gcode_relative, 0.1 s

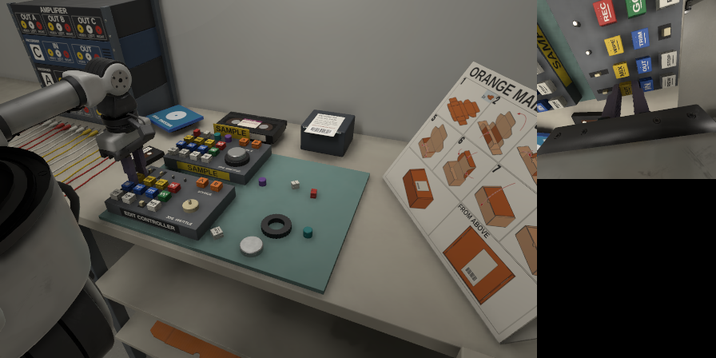R 622 389 38, 0 1 -100, -99 -12 0, 19. Base. Camera 227 -218 470, 69 45 -57, 52 -85 -4

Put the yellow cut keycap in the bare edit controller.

G91 G1 X0.0 Y0.0 Z0.0 A0.0 B0.0 C0.0 S33.9
